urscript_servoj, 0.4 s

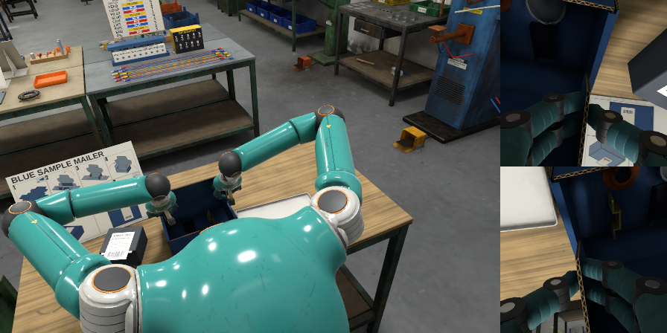R joints 97 55 -87 124 60 -77 14, 465 -106 976, 52 -1 -85, 12 99 7, 0, tips 0 -9 145, 12 5 146, -12 7 146. L joints 90 54 -78 124 58 -83 10, 467 108 977, 53 1 -85, -12 99 -6, 0, tips 0 8 145, 12 -6 146, -12 -7 146. Torso joints 485. Base. Camera -409 107 1739, 76 -27 -59, -38 -92 -7
servoj([1.7004, 0.9605, -1.5217, 2.1627, 1.0478, -1.3427, 0.2505]) # right
rq_move(255) # right
set_thumb([0.000, -0.009, 0.145]) # right
set_index([0.012, 0.005, 0.146]) # right
set_middle([-0.012, 0.007, 0.146]) # right
servoj([1.5664, 0.9463, -1.3637, 2.1608, 1.0055, -1.4543, 0.1756]) # left
rq_move(255) # left
set_thumb([0.000, 0.008, 0.145]) # left
set_index([0.012, -0.006, 0.146]) # left
set_middle([-0.012, -0.007, 0.146]) # left
set_torso([0.485])
set_base([0.000, 0.000, 0.0000])

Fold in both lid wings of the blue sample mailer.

servoj([1.5552, 0.8592, -1.7052, 2.3561, 0.4098, -1.5805, 0.5602]) # right
rq_move(254) # right
set_thumb([0.000, 0.006, 0.138]) # right
set_index([0.012, -0.005, 0.142]) # right
set_middle([-0.012, -0.005, 0.141]) # right
servoj([1.4236, 0.8738, -1.5686, 2.3568, 0.3653, -1.6224, 0.4329]) # left
set_thumb([0.000, -0.008, 0.137]) # left
set_index([0.012, 0.005, 0.141]) # left
set_middle([-0.012, 0.004, 0.141]) # left
